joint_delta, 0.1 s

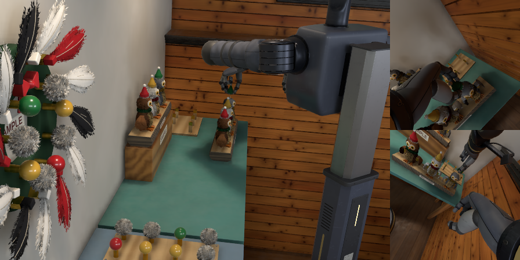R joints 65 74 -76 126 72 -49 10, 441 -218 207, 0 0 -100, 71 71 0, 14, tips 14 26 125, 15 68 125, 6 43 74, -10 41 66, -21 39 59. L joints 81 6 -93 79 46 -96 108, 599 -4 190, 1 0 -100, -82 -57 -1, 22, tips 15 -29 124, 24 -65 125, 6 -66 125, -10 -43 56, -22 -42 51. Torso joints 784. Base. Camera -1001 1186 775, 79 -50 -37, -52 -85 5

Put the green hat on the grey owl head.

R500500500500500500501501t500501500i500500500m500500499r500500500l500500499 L498500500497498503500485t501491498i499504499m500504499r500500500l501500500 B500500500
